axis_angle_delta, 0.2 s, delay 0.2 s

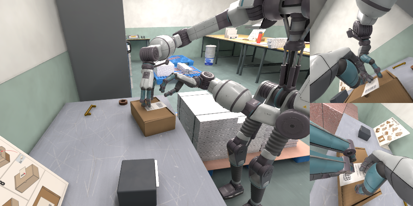R 644 -222 102, -6 -9 -99, 58 81 -10, 54, tips 21 19 153, 30 92 154, 6 95 154. L 559 -205 152, 82 3 -57, -57 -2 -82, 20, tips 21 -37 153, 30 -78 154, 6 -79 155. Base. Camera 892 564 496, -30 -84 -44, -94 34 -2

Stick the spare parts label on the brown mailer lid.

right position: 1.1 -0.2 -0.6; rotation: -0.90 0.27 -0.35 0.9; gripper: 6.1; thumb: 0.0 0.0 0.0; index: -0.2 1.0 0.1; middle: 0.0 0.4 0.2
left position: 0.1 0.0 0.0; gripper: 2.0; thumb: 0.0 0.0 0.0; index: 0.0 0.0 0.0
base: 0.0 0.0 0.0
